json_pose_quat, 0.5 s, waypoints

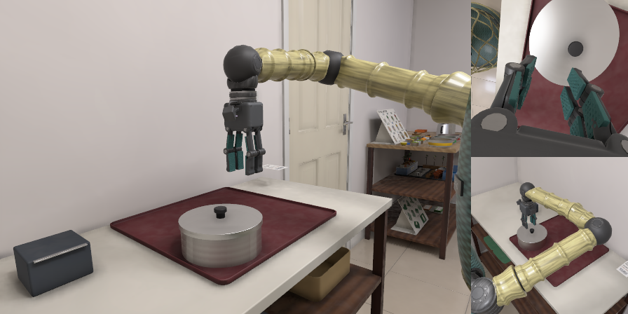R 626 6 215, 1 0 -100, 95 -31 1, 48. Base. Camera 325 672 361, 43 -89 -17, -90 -43 -4
{"arm": {"position": [0.626, 0.006, 0.215], "rotation": [0.003, 0.808, 0.589, 0.005], "gripper": 0.048}, "base": [0.000, 0.000, 0.000]}

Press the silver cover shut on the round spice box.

{"arm": {"position": [0.621, 0.004, 0.219], "rotation": [-0.001, 0.808, 0.589, 0.000]}}
